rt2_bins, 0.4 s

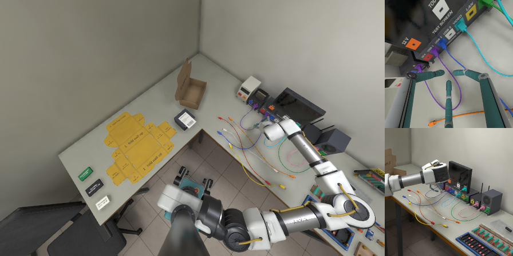R 714 -280 69, 60 -4 -80, -80 -2 -60, 25, tips 0 -20 200, 16 9 199, -16 9 199. Base. Camera 164 16 929, 34 16 -93, 42 -91 -1

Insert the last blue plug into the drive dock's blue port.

0 96 155 127 133 139 184 218 128 128 128 128 128 128 128 128 128 128 128 128
